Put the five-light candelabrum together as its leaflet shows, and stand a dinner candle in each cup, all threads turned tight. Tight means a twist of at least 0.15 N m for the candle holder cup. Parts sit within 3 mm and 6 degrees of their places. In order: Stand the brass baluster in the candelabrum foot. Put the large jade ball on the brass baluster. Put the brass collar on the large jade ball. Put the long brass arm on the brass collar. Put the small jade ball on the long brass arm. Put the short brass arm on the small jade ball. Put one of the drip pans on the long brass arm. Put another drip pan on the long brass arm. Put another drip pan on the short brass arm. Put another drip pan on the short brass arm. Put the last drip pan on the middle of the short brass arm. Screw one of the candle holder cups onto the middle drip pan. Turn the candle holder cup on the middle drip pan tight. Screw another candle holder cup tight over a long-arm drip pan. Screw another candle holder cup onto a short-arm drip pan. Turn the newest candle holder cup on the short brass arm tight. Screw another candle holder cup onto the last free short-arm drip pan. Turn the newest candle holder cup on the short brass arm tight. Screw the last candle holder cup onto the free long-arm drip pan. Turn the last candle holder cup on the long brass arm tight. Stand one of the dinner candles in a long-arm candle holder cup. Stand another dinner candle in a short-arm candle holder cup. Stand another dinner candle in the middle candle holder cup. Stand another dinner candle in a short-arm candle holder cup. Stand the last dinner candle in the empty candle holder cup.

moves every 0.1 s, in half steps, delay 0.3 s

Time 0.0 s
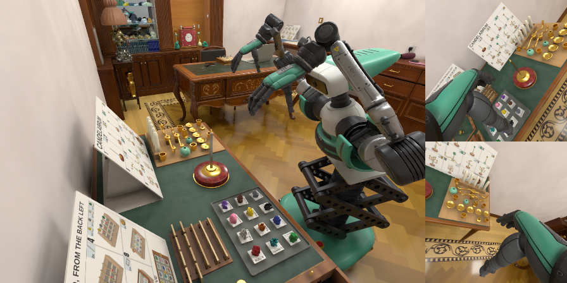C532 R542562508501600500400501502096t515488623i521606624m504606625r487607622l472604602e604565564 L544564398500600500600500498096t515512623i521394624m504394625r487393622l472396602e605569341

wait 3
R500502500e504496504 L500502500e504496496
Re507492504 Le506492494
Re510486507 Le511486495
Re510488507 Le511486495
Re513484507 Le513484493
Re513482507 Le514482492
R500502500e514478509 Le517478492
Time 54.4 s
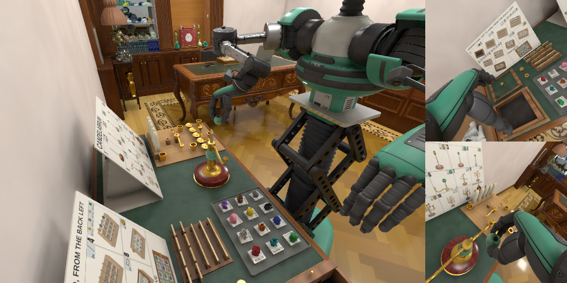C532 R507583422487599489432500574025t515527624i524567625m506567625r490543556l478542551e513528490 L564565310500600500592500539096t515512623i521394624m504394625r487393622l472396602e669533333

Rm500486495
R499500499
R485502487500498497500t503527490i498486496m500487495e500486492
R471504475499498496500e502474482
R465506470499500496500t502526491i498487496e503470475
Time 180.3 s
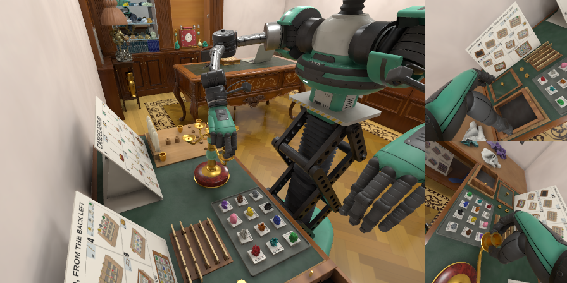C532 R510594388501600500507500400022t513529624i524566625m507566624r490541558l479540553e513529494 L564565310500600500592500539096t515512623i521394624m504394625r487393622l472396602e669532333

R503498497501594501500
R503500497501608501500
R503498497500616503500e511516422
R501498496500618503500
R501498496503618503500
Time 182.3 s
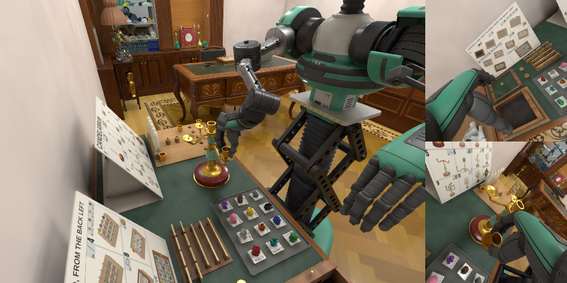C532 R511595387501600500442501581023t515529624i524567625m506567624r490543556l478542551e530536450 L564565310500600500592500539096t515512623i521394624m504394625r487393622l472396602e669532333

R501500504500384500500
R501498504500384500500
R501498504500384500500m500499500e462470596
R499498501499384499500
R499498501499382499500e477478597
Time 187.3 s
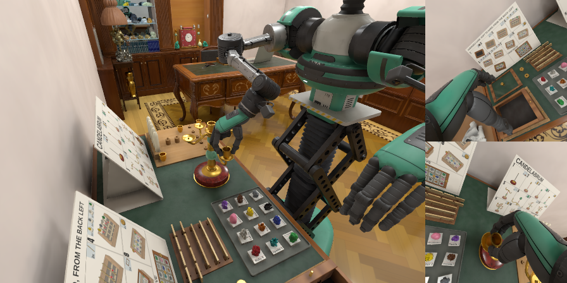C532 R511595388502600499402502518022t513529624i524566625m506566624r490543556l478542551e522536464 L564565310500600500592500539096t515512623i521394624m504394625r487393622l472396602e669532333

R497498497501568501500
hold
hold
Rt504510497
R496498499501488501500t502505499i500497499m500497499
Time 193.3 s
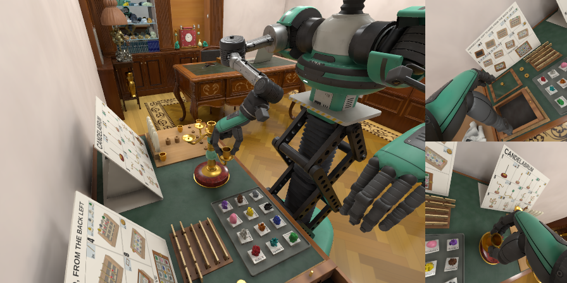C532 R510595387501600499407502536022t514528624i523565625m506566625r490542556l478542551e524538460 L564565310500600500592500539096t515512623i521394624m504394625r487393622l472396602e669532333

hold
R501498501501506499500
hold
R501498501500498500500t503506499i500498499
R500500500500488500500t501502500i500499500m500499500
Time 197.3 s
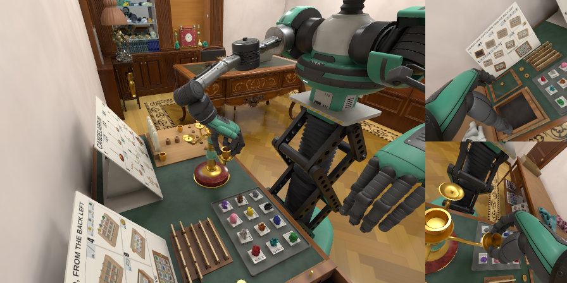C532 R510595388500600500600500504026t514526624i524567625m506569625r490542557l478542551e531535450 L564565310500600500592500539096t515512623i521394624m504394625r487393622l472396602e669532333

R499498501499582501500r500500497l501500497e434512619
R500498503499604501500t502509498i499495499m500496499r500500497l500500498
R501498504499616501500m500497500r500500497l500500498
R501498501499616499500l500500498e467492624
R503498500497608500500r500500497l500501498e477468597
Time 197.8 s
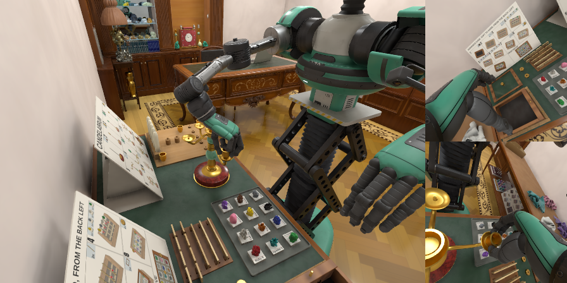C532 R509595387499600500592501462022t513529624i524567625m506566624r491540562l479539556e519537470 L564565310500600500592500539096t515512623i521394624m504394625r487393622l472396602e669532333

R501498499497600500500e483448569
R503498500497590500500t505508498r499501498l500501498
R504500501499582499500
R506498500499578499500t508506499i499497499m500499499l500501498e498488516
R504498499500584500500t506507499i499496499r500502499l500501499e504540510
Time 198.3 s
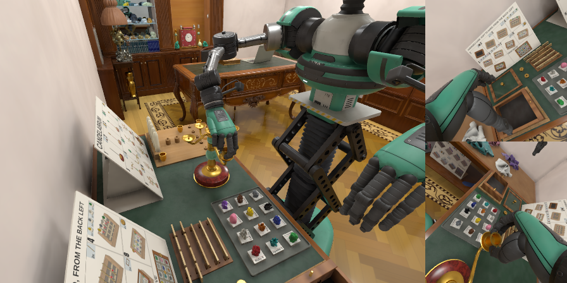C532 R509595387500600500524500403021t511529624i524566625m506565625r491540558l479540553e513529492 L564565310500600500592500539096t515512623i521394624m504394625r487393622l472396602e669532333

R503500497500592500500m499496499e509568497
R499500499501602501500t503509498m499495498
R499500499501612501500
R496500499501622501500t500505498m500495498
R497500497501626501500t501505499e522522401
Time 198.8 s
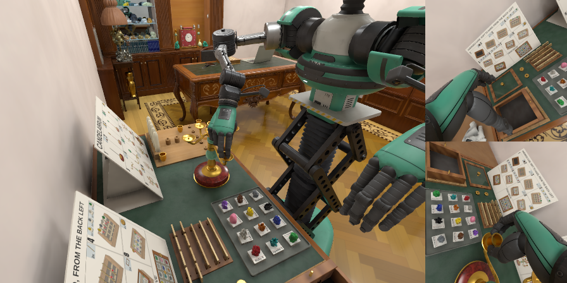C532 R511595387502600499453500412022t516529624i524565625m506568625r490543556l478542551e514536493 L564565310500600500592500539096t515512623i521394624m504394625r487393622l472396602e669532333

R499500499501612501500t503507498m500496499r500500501l501500501e524506401
R500498500503568503500i500498499m500497499
hold
Rt503509498i499497499m500496499
R501498501500500500500r500500499l500500499
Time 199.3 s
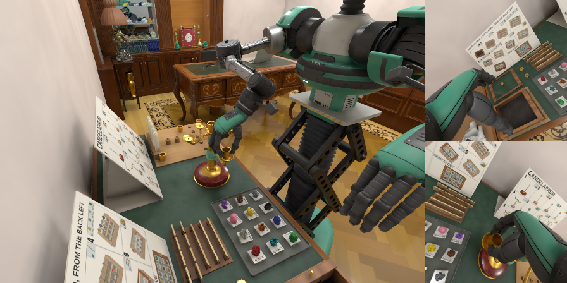C532 R510595387501600499400501491023t514528624i524565625m506567625r490543557l478542552e519540473 L564565310500600500592500539096t515512623i521394624m504394625r487393622l472396602e669532333

Rt503509498
hold
R499500501500504500500t503515496i499493498m500493497
R499500501500514500500t504527490i498487496m499487495r500500501l500499501
R497500500500532500500t506538483i497481494m499481492
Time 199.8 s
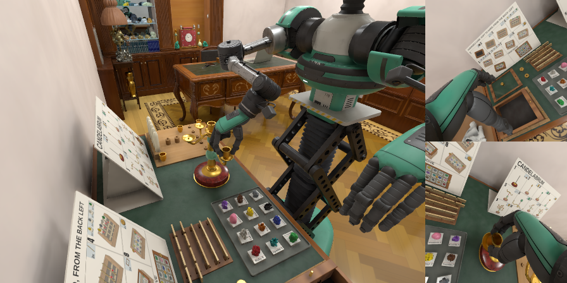C532 R511595387501600500400501495023t514529624i524566625m506567625r490543556l478542551e519540472 L564565310500600500592500539096t515512623i521394624m504394625r487393622l472396602e669532333

R497500500500558500500i497482494r499500500
R499500501500578500500t507536484l500501499e529504438
R500500503501588499500t506534485i498486495m500483493r500501499e534488428
R499500504503590500500t507530487i498488495m500485494r500501499e537478429
R499498504503592500500t508527490i498491497m500487495e542482431
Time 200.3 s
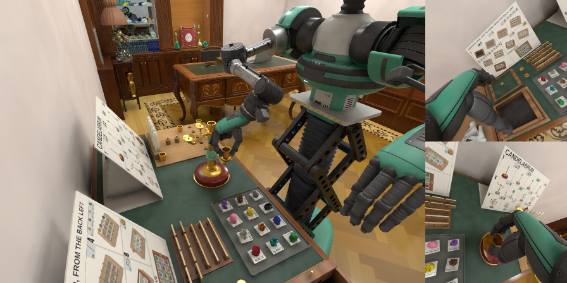C532 R510596386501600499405501530019t513530624i523562625m506566625r490542557l478541552e523542464 L564565310500600500592500539096t515512623i521394624m504394625r487393622l472396602e669532333

R501498504501582501500t509524492i498493498m499488496
R504498504500550500500t510522493i499495498m499489496
Rt511520494m499488496
Rt512518495i498494498
R500498503500502500500t513518494
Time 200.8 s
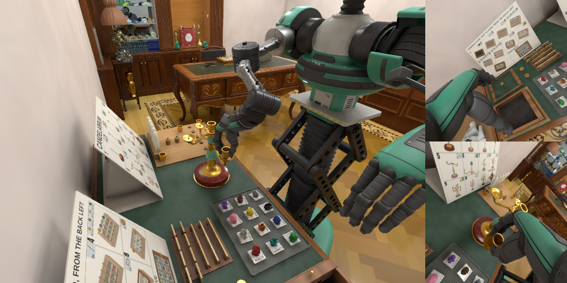C532 R510596386500600500444500583020t509531623i524563625m507568625r490543556l478542551e532538449 L564565310500600500592500539096t515512623i521394624m504394625r487393622l472396602e669533333

Rt513520494i498493498
R501498501t513521493
Rt509514496i498495498m499492497
Rt502503500i499499500m500498500
R501496501t500499500i500501500m500501500
Rt500499500i500501500m500501500
R501496501t500499500i500502500m500502500
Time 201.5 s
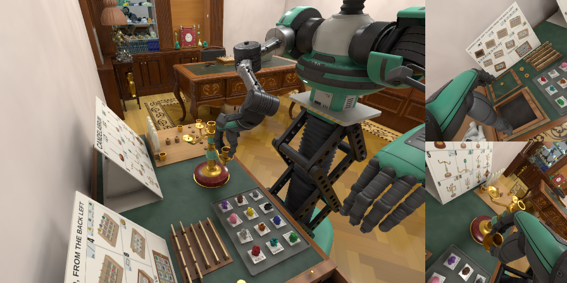C532 R510596387500600500445500584021t510530624i524564625m506567625r490543556l478542551e532538449 L564565310500600500592500539096t515512623i521394624m504394625r487393622l472396602e669532333

R500496500t500498500i500502500m500502500
R500494500t502492500i500507500m500506500r500499502l500499501
R500494500t504491500i499509500m500506499r500498505l501498505
R501486501t504493500i499507500r500499504l501499503
R500466503t503497500r500497504l501499505
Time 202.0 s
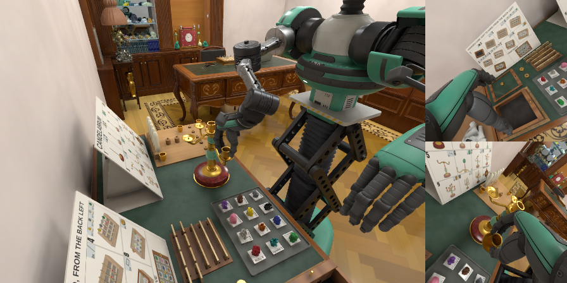C532 R510595387500600500446501584027t509526624i525567625m506570626r490543556l478542551e532537449 L564565310500600500592500539096t515512623i521394624m504394625r487393622l472396602e669532333

R496442510500498500500r500498504l501499504
R485426531t501500500
R474428556r500500502l500500502
R462450581501500499500r500500502e453424576
R456474598l500500501e456428587
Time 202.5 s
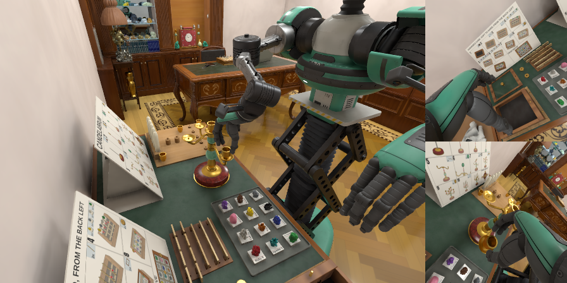C532 R510586388500600499445501584042t514518624i524575625m506576625r490539563l479539558e528527452 L564565310500600500592500539096t515512623i521394624m504394625r487393622l472396602e669532333

R451488605r500501501e464428590
R453494607e474440589
R453498604e483446586
R456508604e486466589
R454514602e489482589
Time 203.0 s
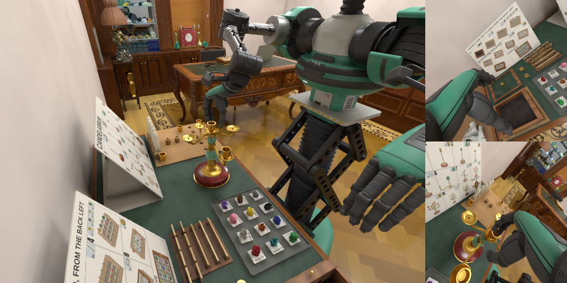C532 R499577410500600499445501583042t514518624i524575625m506576625r490540566l478539559e518509473 L564565310500600500592500539096t515512623i521394624m504394625r487393622l472396602e669532333

R454522602
R456532598
R457540597
R457546594
R459548593
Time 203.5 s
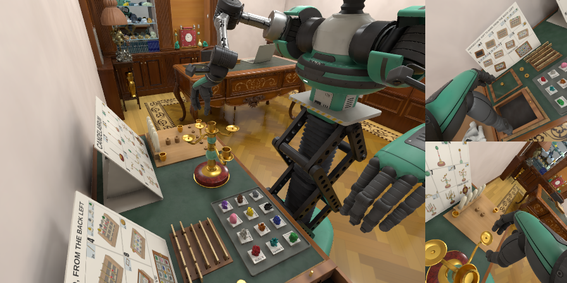C532 R488580436500600499445501583042t514518624i524575625m506576625r490540566l478539559e515505496 L564565310500600500592500539096t515512623i521394624m504394625r487393622l472396602e669532333

R459550590
R459554590
R459556587
R457558586e512540553
R456560584e513548551
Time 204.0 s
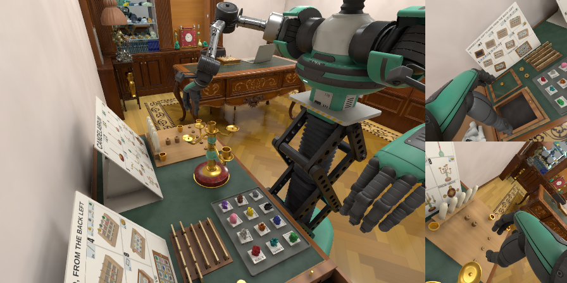C532 R477592460500600499445501583042t514518624i524575625m506576625r490540566l478539559e516512514 L564565310500600500592500539096t515512623i521394624m504394625r487393622l472396602e669532333

R458562583e516546548
R458562583e515540538
R458560583501500501500e512528527
R459562581
R462558573
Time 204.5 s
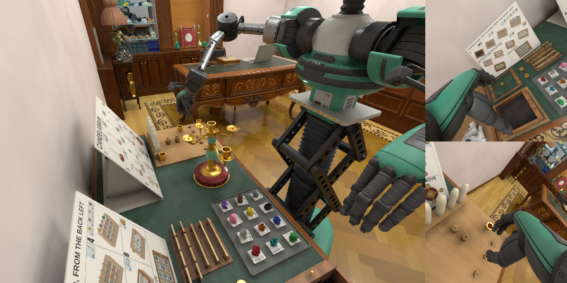C532 R466608482500600500445500583042t514518624i524575625m506576625r490540566l478539559e520522526 L564565310500600500592500539096t515512623i521394624m504394625r487393622l472396602e669532333

R475554549500500500500e507536510
R488544525e501532499
R497526508
hold
hold
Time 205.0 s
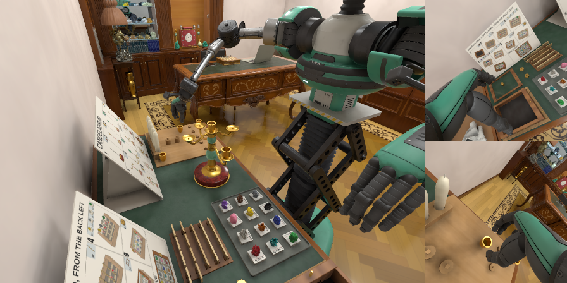C532 R458623499501600500445500583042t514518624i524575625m506576625r490540566l478539559e522530529 L564565310500600500592500539096t515512623i521394624m504394625r487393622l472396602e669533333

hold
hold
R501520504
R504542507
R506552506
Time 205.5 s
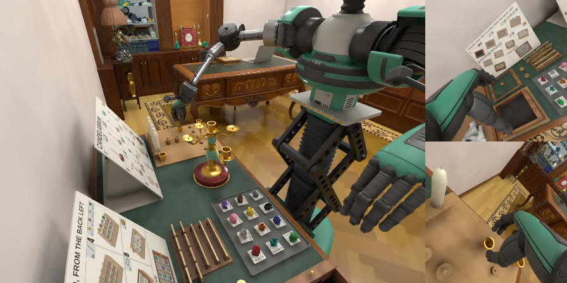C532 R457625500500600501445500583042t514518624i524575625m506576625r490540566l478539559e522530529 L564565310500600500592500539096t515512623i521394624m504394625r487393622l472396602e669532333

R503546503
R501528501
hold
hold
hold
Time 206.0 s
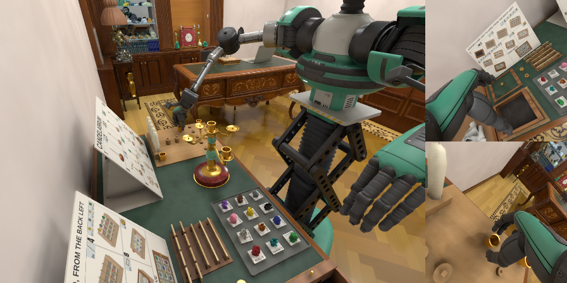C532 R458635501500600501445500583042t514518624i524575625m506576625r490540566l478539559e521535526 L564565310500600500592500539096t515512623i521394624m504394625r487393622l472396602e669532333

hold
Rt501502500i500498500m500498500
Rt501508500i500493500m500492500
Rt500502500i500498500m500498500
Rt501512498i500495499m500495499r500500499l501500499
Rt500501500i500499500m500498500r500500501l501500500
Rt500502501i500497501m500496501r500500501
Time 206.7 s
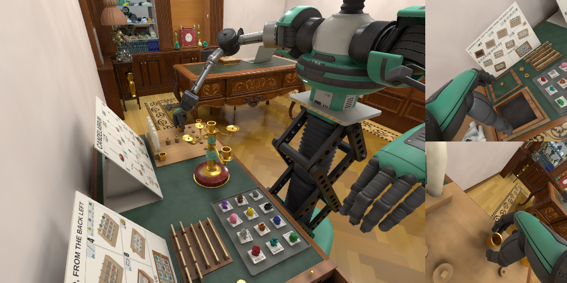C532 R458635501500600501445500583034t515523624i524571625m506571625r490540566l478539559e521535526 L564565310500600500592500539096t515512623i521394624m504394625r487393622l472396602e669532333

Rt499501501i500498501m500496501l500500501
Rt500503500i500496500m500496500
Rt501512497i499494499m500494498r500500499l500500499
Rt502523492i499489496m499489495r500500497l500500497
R500496500i499490497l501500497
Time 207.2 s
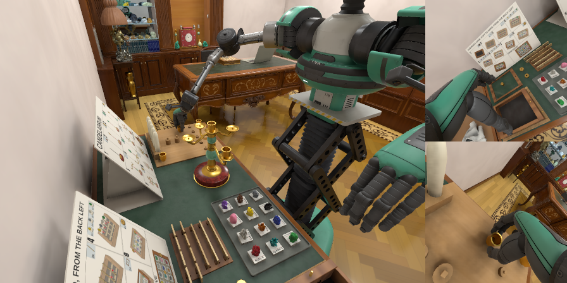C532 R458635501500600501445500583026t515527625i524568626m506567626r490540566l479539560e521535526 L564565310500600500592500539096t515512623i521394624m504394625r487393622l472396602e669532333

R500474497500498500500t501519494m499490496r500500497l501500497
R502452490500492500500t501516495m500491497r500500497
R506446469500470500500t501515496i498491498r500500497l500500498e508466526
R512454449500444500500t502515496r500500497l500500498e511468528
R514460437499430499500t502516495r500500497l500500498e514472531
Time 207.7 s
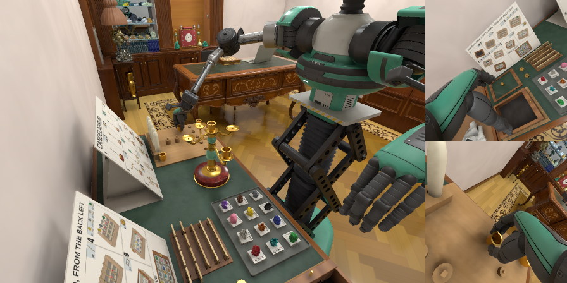C532 R458632500500600501444499583021t515530624i524566625m506566625r490540563l479539556e522533528 L564565310500600500592500539096t515512623i521394624m504394625r487393622l472396602e669532333

R517462431499426499500t502517495l500501498e518484533
R515462430499424499500t502516496i499492498m500492498r500501498l500501498e519496531
R517460431500424500500t502515496i499493498m500493498r500501498e518492527
R515462432500424500500t502513496l500501498e515486524
R517462431499426499500t501511497i499494499m500494498r500501499e511484517
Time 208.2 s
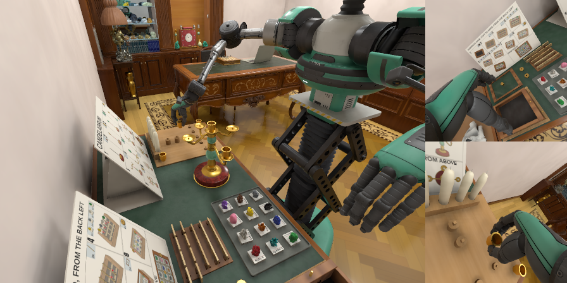C532 R461621486500600501410500544021t515529624i523566625m506565625r490540559l479540553e525527536 L564565310500600500592500539096t515512623i521394624m504394625r487393622l472396602e669532333

R517462431499426499500t501510498i499495499m500495498l500501499e507484510
R517460431499424499500t501509498r499501499e503482503
R515462432499424499500i499496499m500496499r499501499e499476499
R515462432499424499500t501508498r499501499e493484490
R517464431499424499500t500507498i500497499m500497499r500501500e490490487
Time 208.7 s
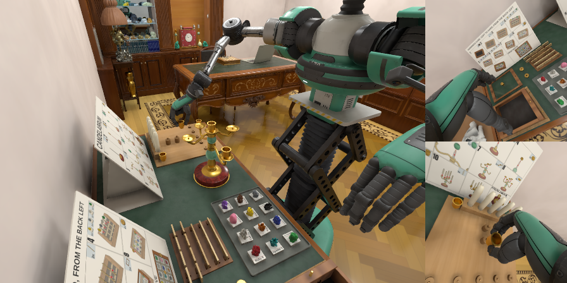C532 R465611468500600501402500479022t515529624i524566626m506565625r490541557l478541551e527523539 L564565310500600500592500539096t515512623i521394624m504394625r487393622l472396602e669532333

R517462431499424499500e486488480
R517464431500424497500t500506499r500500501l501500501 Le500498500
R514460431499424499500t501508498i499496499m500496498
R515460430499424499500t501510498i499495499m500495498
R517464431499424499500r500501499
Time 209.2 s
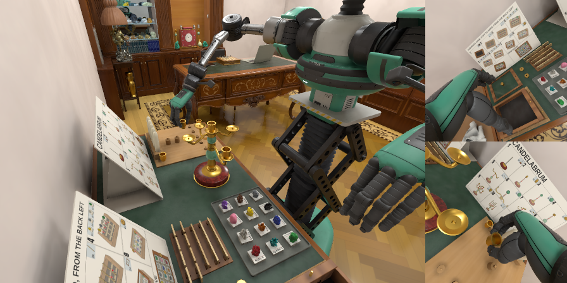C532 R469602451500600501436500423022t515528624i524566625m506566626r490543556l478542551e524519534 L564565310500600500592500539096t515512623i521394624m504394625r487393622l472396602e669533333

R517460428499422499500l500500499
R517460431499422499500
R517462431499424499500t501509498
R517460431497424500500t501508498i499496499m500496499
R515462430497424500500t501507498e481504391
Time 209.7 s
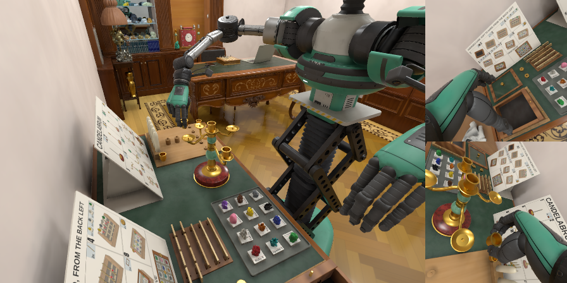C532 R473592433500600501498501400022t515529624i524566625m506566625r490543556l478542551e517523520 L564565310500600500592500539096t515512623i521394624m504394625r487393622l472396602e669532333

R514462431500424500500e488498372
R512462432500426500500m500497499l500500501e498498357
R514462437500430500500
R511472451500446500500t501509498m500496499
R509480466500464500500i499495498m500495498
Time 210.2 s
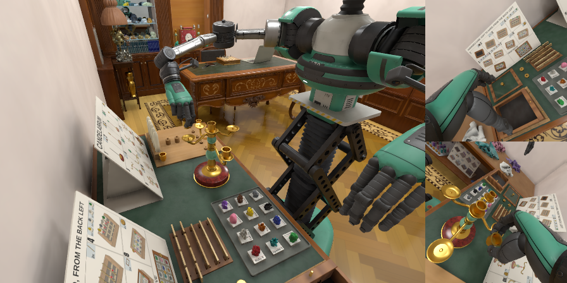C532 R477582415500600499560500420022t515528624i523566625m506566625r490543556l478542551e513525491 L564565310500600500592500539096t515512623i521394624m504394625r487393622l472396602e669532333

R503490486500482500500t501510497
Rt501510498
R497498503501500501500t501512497i499494499m500495498
Rt501515496i499493499m500493498
R500502500l500500499
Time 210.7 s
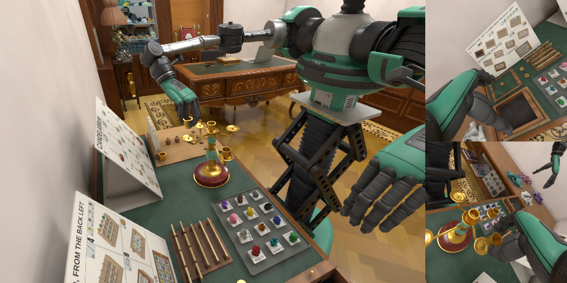C532 R479577405500600499584499446022t515528624i523566625m506565625r490543556l478542551e518525470 L564565310500600500592500539096t515512623i521394624m504394625r487393622l472396602e669532333

R500520500t501514496i499493498m500494498
R499538501t502511497i499494498
R497542503t501510497i499495498m500495498
R497536503t501509498
R497526500m500496498
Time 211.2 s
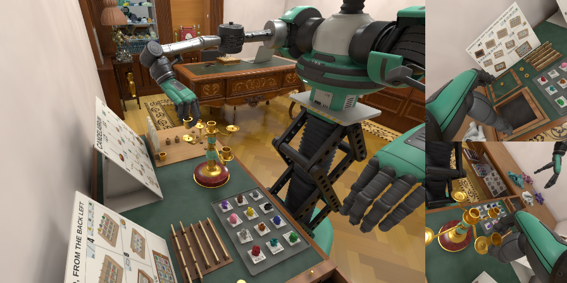C532 R479580406500600500584500446021t514529624i523566625m506565626r490543556l478542551e518526469 L564565310500600500592500539096t515512623i521394624m504394625r487393622l472396602e669532333

R500520500t501511497m500495498
R501510499t501513497i499494499
Rt502514496m500494498
Rt502515496i499493498
hold
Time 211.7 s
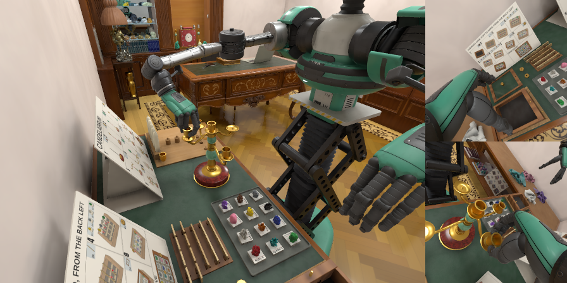C532 R478587406500600499584500446022t515528624i523565625m506565625r490543556l478542550e519530467 L564565310500600500592500539096t515512623i521394624m504394625r487393622l472396602e669532333

R499504501500504500500t501514496i499494498
R499506501500522500500
R500506503500548500500e469490597
R501504504500576500500t502515496i499493499
R501502507500596500500
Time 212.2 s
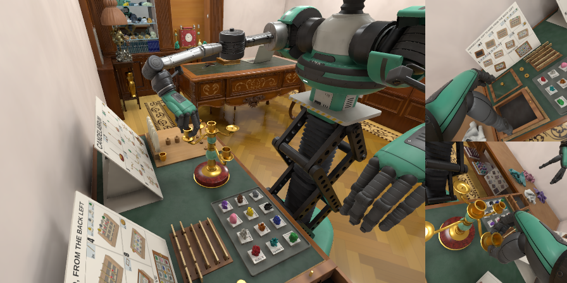C532 R478587406500600499583500444021t514529624i523565625m506565625r490543556l478542550e518530471 L564565310500600500592500539096t515512623i521394624m504394625r487393622l472396602e669532333

R501498504499604501500e489466621
R503498503499602501500t502512497e498444590
R503500503500594500500t501510497i499493498
R503500503499584499500t501509498m500494498e507424527
R503500503499574499500t501508498i499494498m501495498
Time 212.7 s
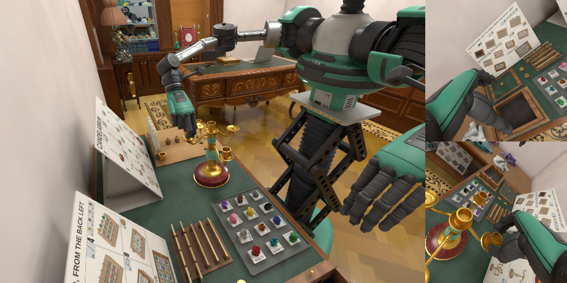C532 R479587406499600500525500403021t515530624i523566626m506566625r490543556l478542550e513522499 L564565310500600500592500539096t515512623i521394624m504394625r487393622l472396602e669532333

R503500503500568500500t502508498
R503502503500566500500
R504502504501564501500t502509498e518434461
R504500504501562501500t502511497i499493498m499494498e510468476
R504502501500564500500t503512497m499493498e499506490
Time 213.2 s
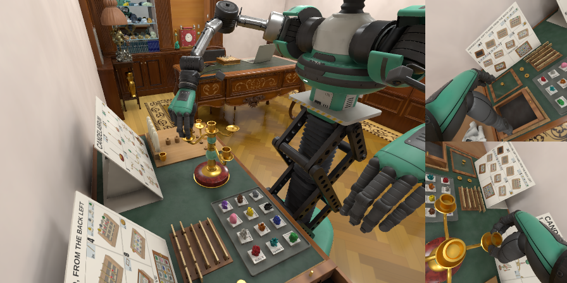C532 R479587406500600499459499409022t514529624i524566625m507566625r490543556l478542550e516502499 L564565310500600500592500539096t515512623i521394624m504394625r487393622l472396602e669532333

R503500500500584500500i499492498m500492498e487540490
R503500500500604500500e487548463
R501500499501616501500
R501502499501620501500i498492498e507516401
R501500496501620501500t501511497i498493498m499494498
